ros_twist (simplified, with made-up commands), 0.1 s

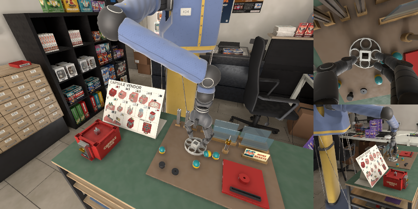R 696 -20 79, -1 1 -100, 64 77 0, 48, tips 0 -36 176, 15 34 178, -15 34 178. Base. Camera 1244 -208 650, -84 -4 -55, -3 100 -2

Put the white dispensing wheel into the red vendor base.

twist: {linear: {x: 0.000, y: 0.000, z: 0.000}, angular: {x: 0.00, y: 0.00, z: 0.00}}
gripper: {position: 0.048}
thumb: {thumb_x: 0.000, thumb_y: 0.000, thumb_z: 0.000}
index: {index_x: 0.000, index_y: 0.000, index_z: 0.000}
middle: {middle_x: 0.000, middle_y: 0.000, middle_z: 0.000}
cmd_vel: {linear: {x: 0.000, y: 0.000}, angular: {z: 0.00}}
